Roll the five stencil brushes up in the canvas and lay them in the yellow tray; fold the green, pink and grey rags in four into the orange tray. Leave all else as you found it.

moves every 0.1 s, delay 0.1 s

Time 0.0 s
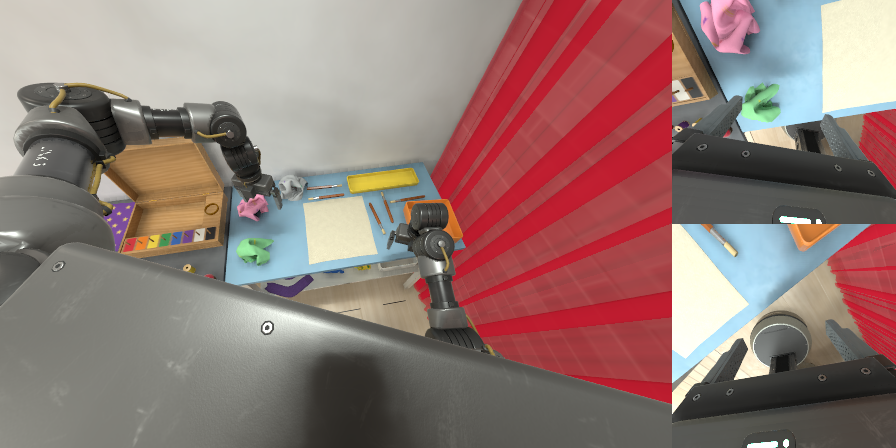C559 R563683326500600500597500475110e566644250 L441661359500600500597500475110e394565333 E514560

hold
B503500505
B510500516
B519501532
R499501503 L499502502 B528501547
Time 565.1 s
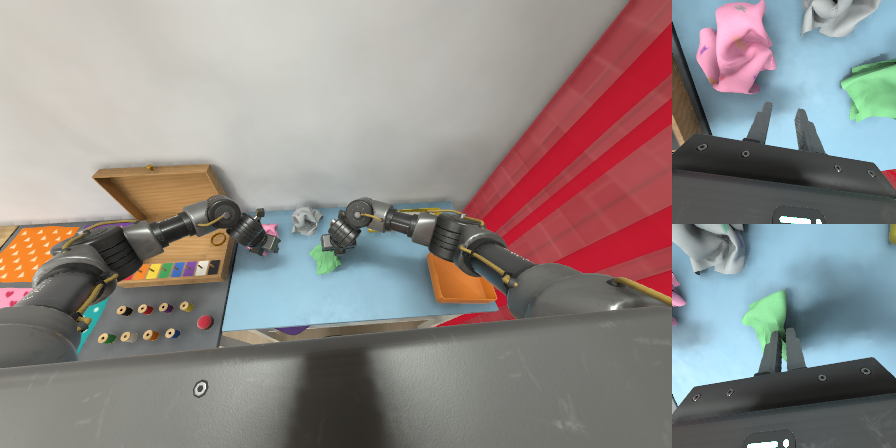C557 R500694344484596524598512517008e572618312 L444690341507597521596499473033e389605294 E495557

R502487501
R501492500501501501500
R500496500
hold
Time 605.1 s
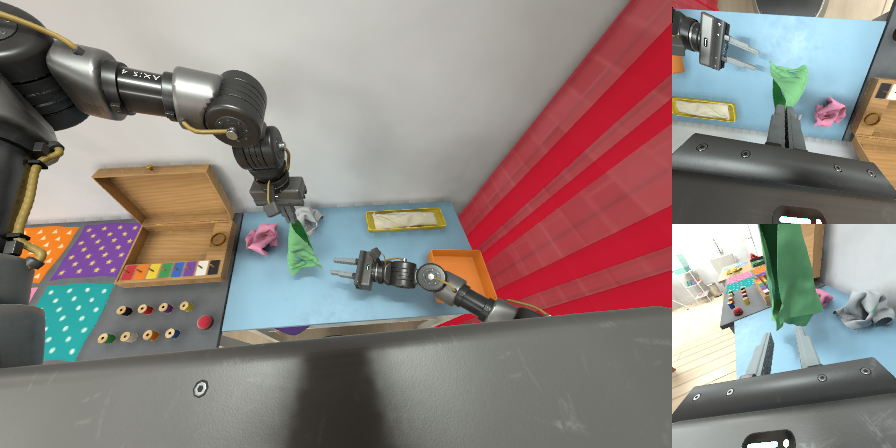C557 R500676319406525522523500597030e609638262 L474626329511599495401511508002e411535319 E495557

hold
hold
hold
hold
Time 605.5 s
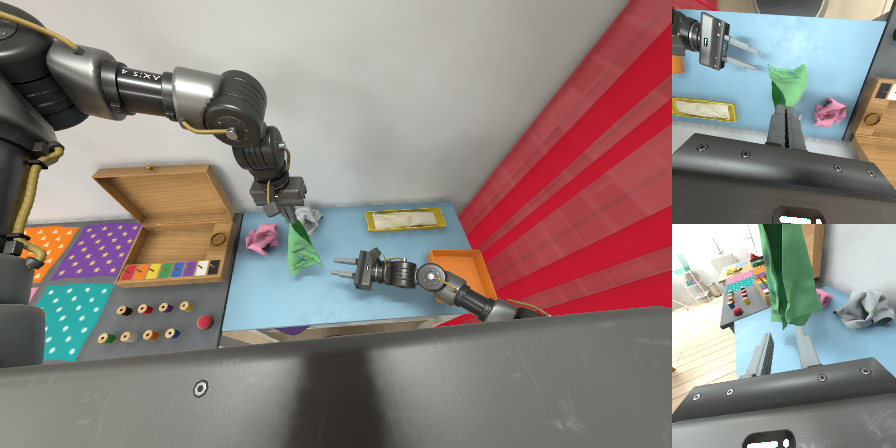C557 R500676319406525522523500597030e609637262 L474626329511599495401511508002e411535319 E495557

hold
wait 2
R499500500
R497501499
R494503499
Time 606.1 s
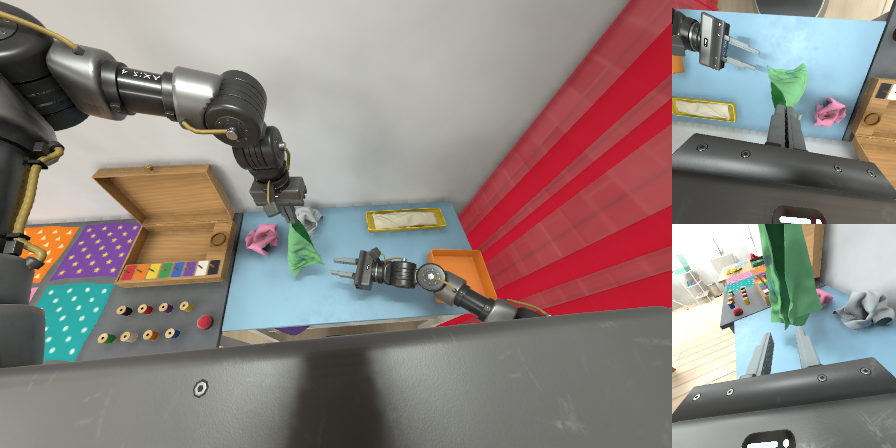C557 R500676319406525522523500597030e609638262 L474626329511599495401511508002e411535319 E495557

R491504499
R489505500
R487505501
R486504502
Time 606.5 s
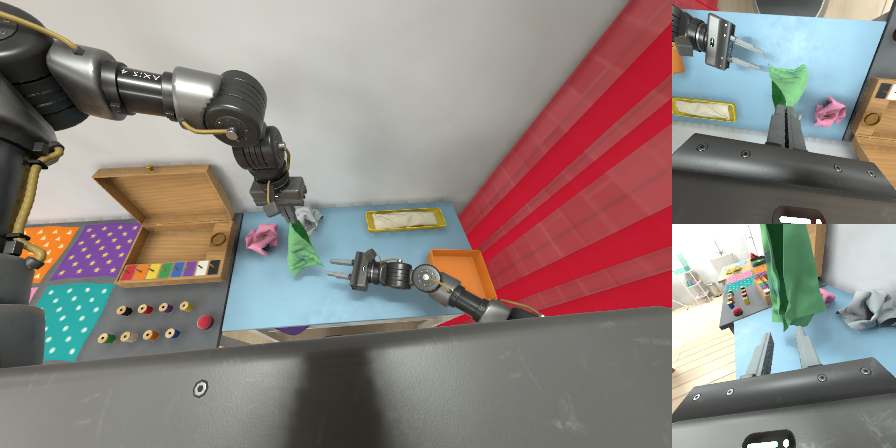C557 R496678318406525522523500597030e605639262 L474626329511599495401511508002e411535319 E495557

R487503503
R487503503
R489503502
R492502501
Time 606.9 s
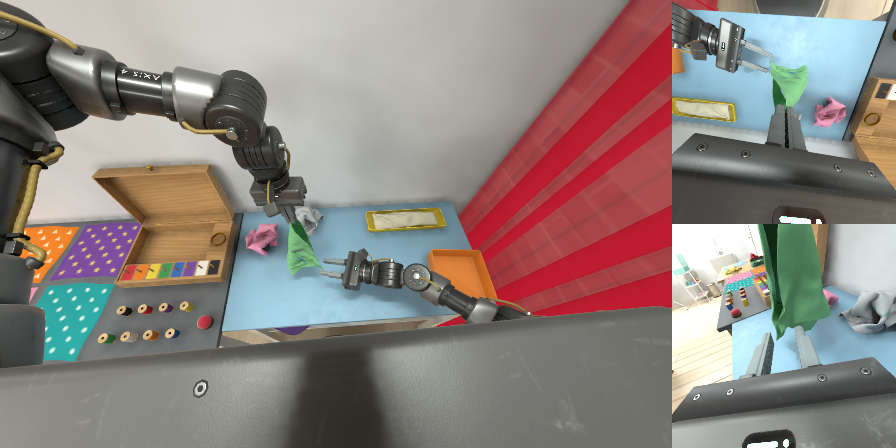C557 R491679319406525522523500597030e600641264 L474626329511599495401511508002e411535319 E495557

R496501501
hold
hold
R500500500500500500469
hold
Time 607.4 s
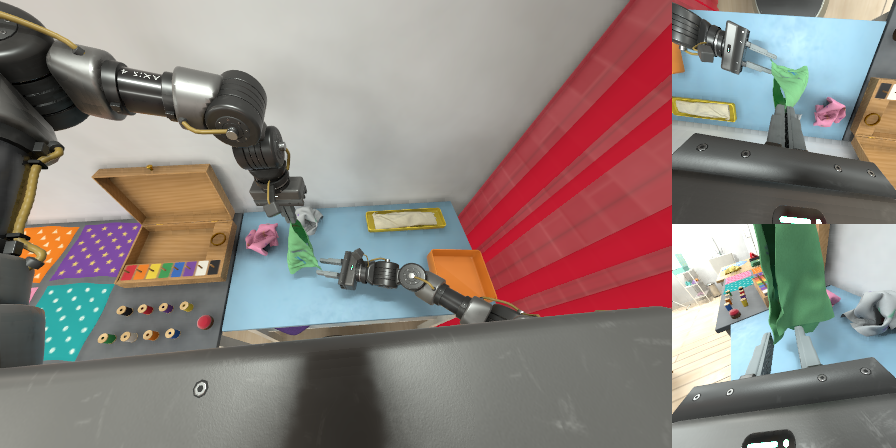C557 R488680320406525522523500597030e598641265 L474626329511599495401511508002e411535319 E495557

hold
hold
hold
hold
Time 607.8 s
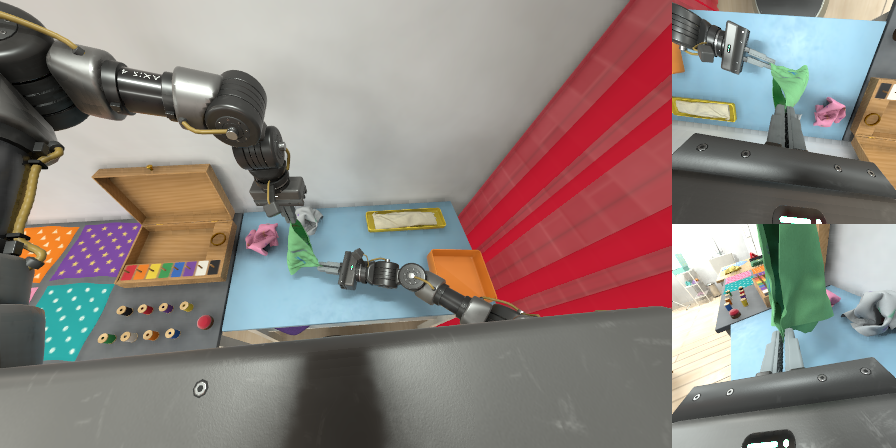C557 R488680320406525522523500597002e598641265 L474626329511599495401511508002e411535319 E495557

hold
hold
hold
hold
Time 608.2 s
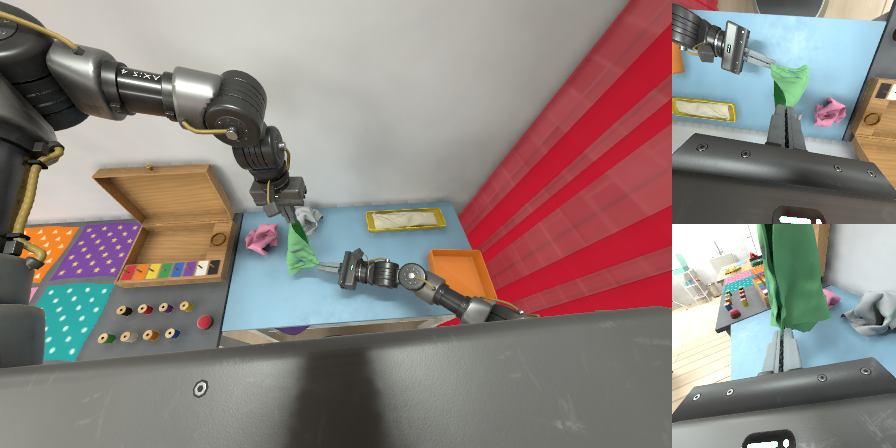C557 R488680320406525522523500597002e598641265 L474626329511599495401511508002e411535319 E495557

hold
hold
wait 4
R500499500500500500528
hold
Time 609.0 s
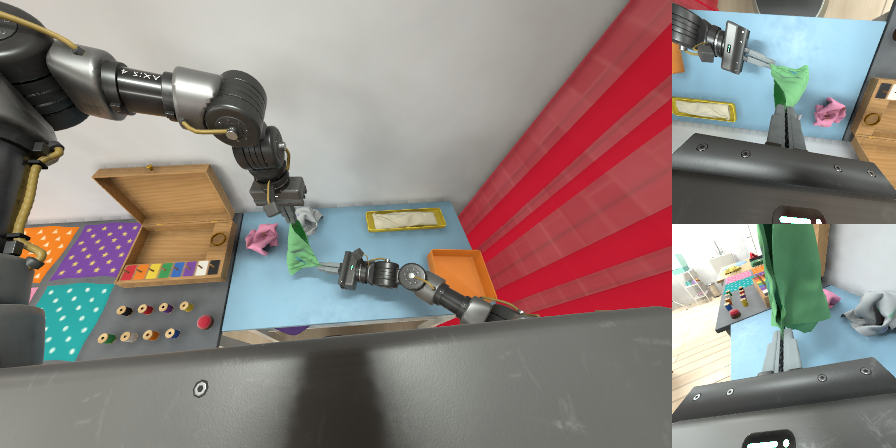C557 R488680320406525522523500597002e598641265 L474626329511599495401511508002e411535319 E495557

hold
hold
hold
hold
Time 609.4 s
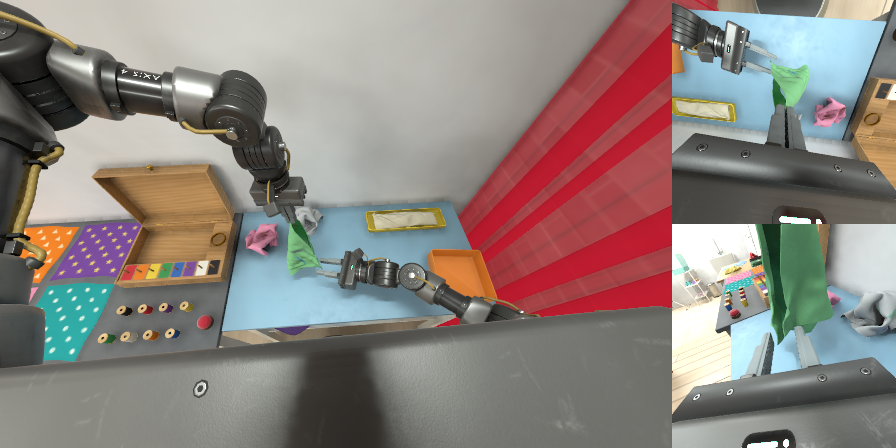C557 R488680320406525522523500597030e598641265 L474626329511599495401511508002e411535319 E495557

hold
R501500499
R504499499 L500500500500501501500
R508498498 L500500500500501502500
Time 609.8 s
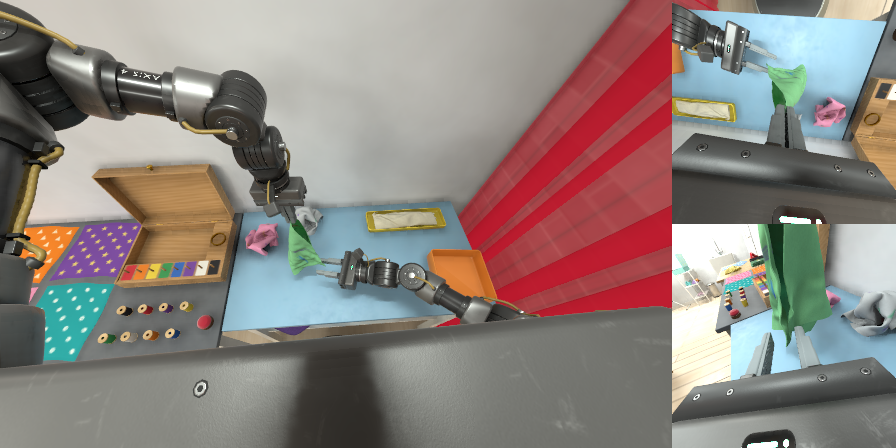C557 R488680320406525522523500597030e598641265 L474626329511599495401511508002e411535319 E495557

R511497497 L500500499501500503500
R513497496 L499500499501500504500
R514496496 L499500499500500505500
R515496496 L499500500500500506500
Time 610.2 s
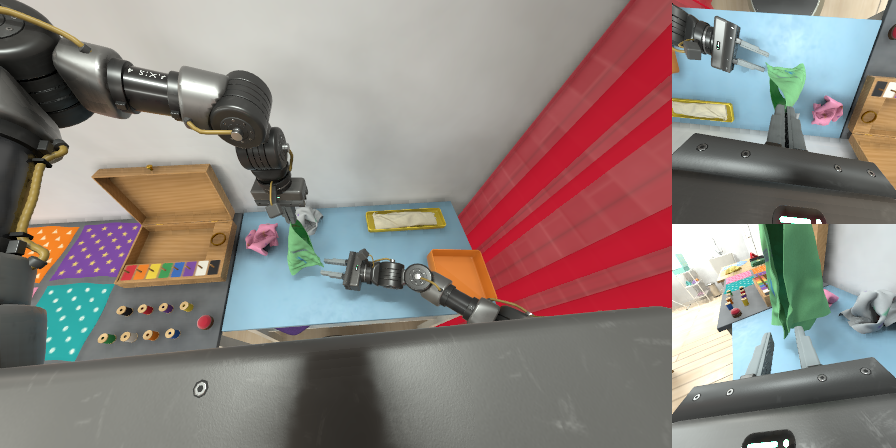C557 R493679319406525522523500597030e602640263 L474626329507600496401507509002e414534319 E495557

R515496497 L499501500500500507500
R514496497 L498501500501501507500
R510497497 L499500500501501507500
R506499498 L499500499500500507500e519492501
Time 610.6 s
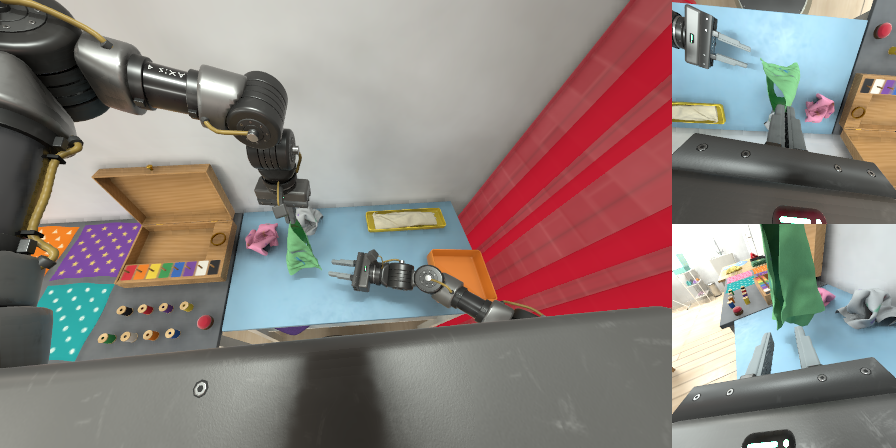C557 R499677317406525522523500597030e608638261 L473627329498600496400498509002e420532321 E495557

R503499499e504497501 L499500499500500506500
Re503498501 L498500500501500506500e520489500
L498500500501500507500
L499500500500500507500
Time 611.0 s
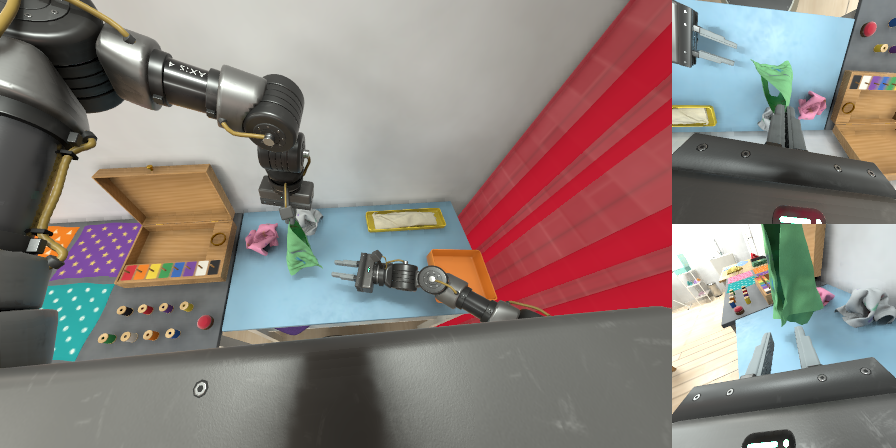C557 R501677317406525522523500597030e610637261 L473627329489599497401489510002e428529321 E495557

L499500500500500506500
L499500500500500506500e518494499
L499500500501501506500e519492498
L499500500501501505500e516491497
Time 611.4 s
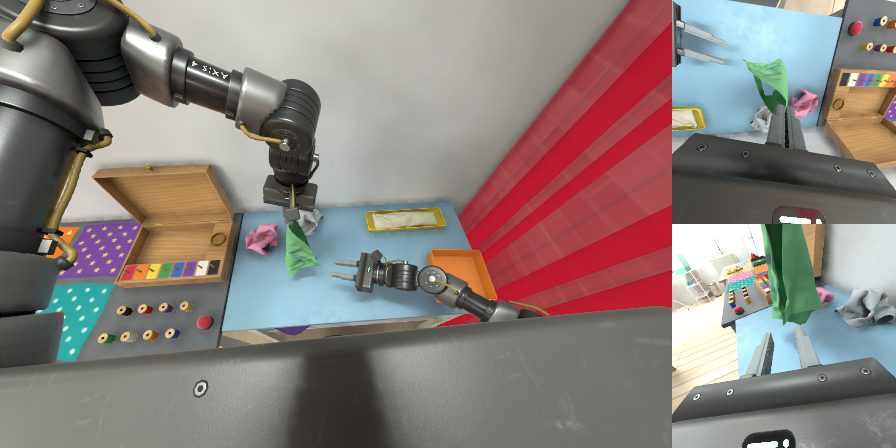C557 R501677317406525522523500597030e610637261 L472627329479598497403480509002e436527321 E495557

L499500499500500503500
hold
hold
hold
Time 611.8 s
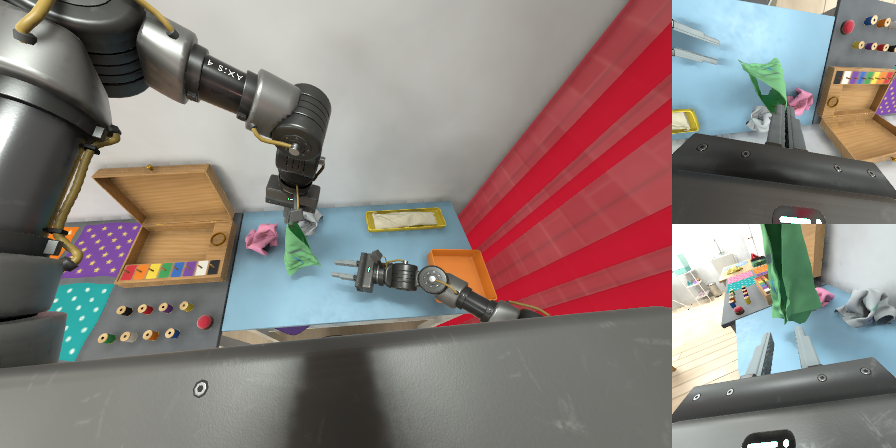C557 R501677317406525522523500597030e609637261 L472627329475597497404475510002e440525320 E495557

L500500500
hold
hold
hold
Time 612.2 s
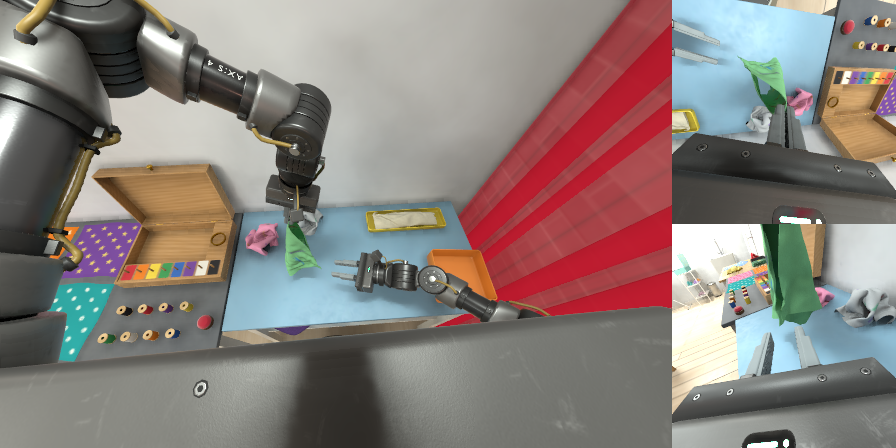C557 R501677317406525522523500597030e610637261 L472627329475597497404475510002e441525320 E495557

hold
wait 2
L500500500500500499500
L500500500500500497500
L499500500499499496500e489498500
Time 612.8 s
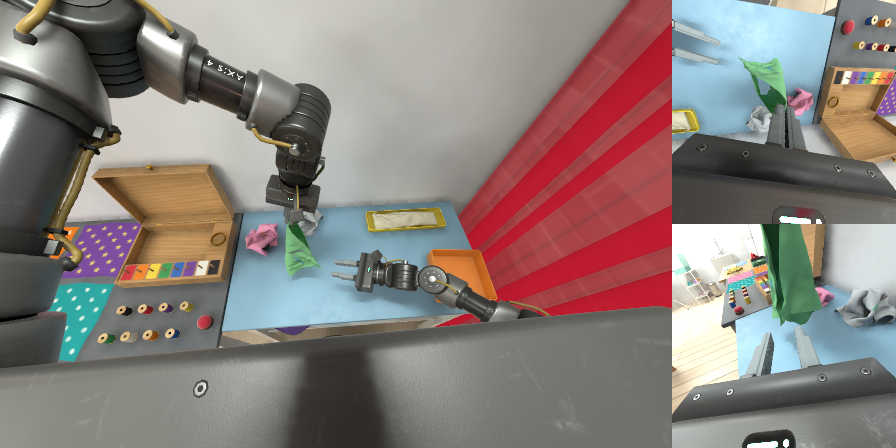C557 R501677317406525522523500597030e610637261 L472627329475597497403476510002e440525320 E495557

L498500500499499495500
L498500500499499494500
L499501499498500493500
L499500500498500492500
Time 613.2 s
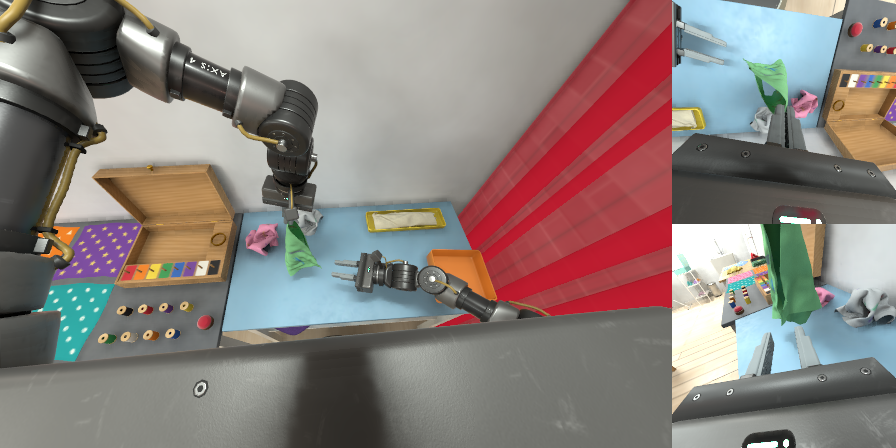C557 R501677317406525522523500597030e610637261 L472627329482598496402483509002e434525320 E495557

L499500500498499492500
L499500500498499492500
L499501500498499492500
L499500500498499492500
